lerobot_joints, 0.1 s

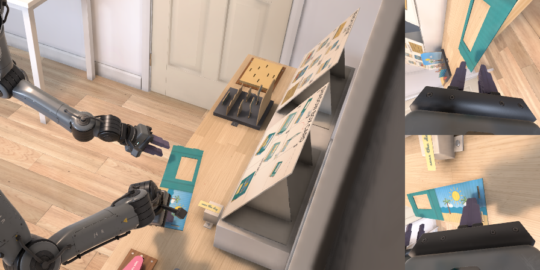R joints 24 20 -48 81 -38 -45 -72, 517 -39 19, 37 32 -87, -27 -86 -43, 0. L joints -6 21 -30 94 28 -32 109, 520 243 36, 82 12 -56, -56 -1 -83, 30. Torso joints 607. Base. Camera 389 -996 1220, 16 73 -66, 99 -13 9
{"right_j1.pos": 24.5, "right_j2.pos": 19.9, "right_j3.pos": -47.6, "right_j4.pos": 81.1, "right_j5.pos": -38.3, "right_j6.pos": -44.8, "right_j7.pos": -71.9, "right_grip.pos": 0, "left_j1.pos": -6.0, "left_j2.pos": 21.0, "left_j3.pos": -30.2, "left_j4.pos": 93.7, "left_j5.pos": 27.6, "left_j6.pos": -31.9, "left_j7.pos": 108.8, "left_grip.pos": 32, "t1.pos": 607.2, "forward.pos": 0.0, "left.pos": 0.0, "turn_left.pos": 0.0}

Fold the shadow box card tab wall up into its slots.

{"right_j1.pos": 24.5, "right_j2.pos": 19.9, "right_j3.pos": -47.7, "right_j4.pos": 80.8, "right_j5.pos": -38.2, "right_j6.pos": -44.8, "right_j7.pos": -72.0, "right_grip.pos": 0, "left_j1.pos": -9.1, "left_j2.pos": 21.2, "left_j3.pos": -30.2, "left_j4.pos": 90.5, "left_j5.pos": 31.0, "left_j6.pos": -15.9, "left_j7.pos": 116.0, "left_grip.pos": 32, "t1.pos": 606.7, "forward.pos": 0.1, "left.pos": 0.0, "turn_left.pos": 0.0}
